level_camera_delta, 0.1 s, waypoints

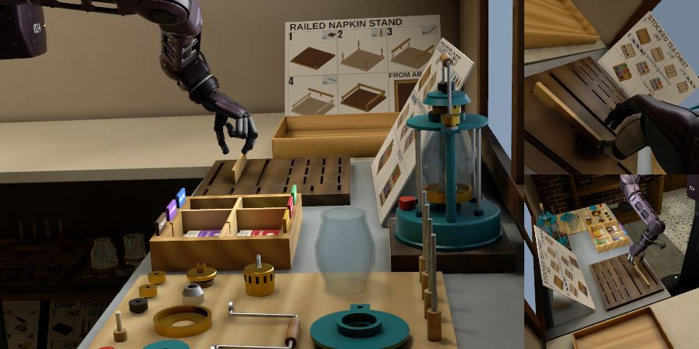R -73 361 1682, -1 100 -8, 99 0 -10, 24, tips 13 20 105, 20 56 106, 5 57 105, -9 34 56, -18 33 50. Base. Camera 1263, -1 24 97, 100 6 0

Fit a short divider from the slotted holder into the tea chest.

R503511523499500500491t499505500i500498500m500497499r500500499l499499500 B500500499
